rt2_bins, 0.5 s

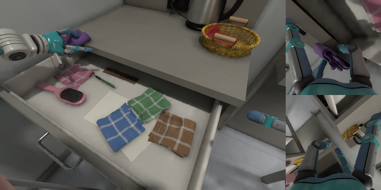R 345 -130 238, 77 18 -61, 59 15 79, 16, tips 0 -15 123, 96 0 109, 0 15 123, -96 0 108. L 454 554 128, 93 0 -38, -38 1 -93, 31, tips 0 21 123, 96 0 109, 0 -23 124, -96 0 109. Base. Head 31 49. Camera 143 41 408, 56 34 -75, 52 -85 0

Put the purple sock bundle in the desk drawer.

0 128 128 128 128 128 128 222 128 128 128 128 128 128 128 128 128 128 128 128 130 128 133 128 128 128 231 128 122 128 128 128 128 128 134 128 128 128 128 128 128 128 128 128
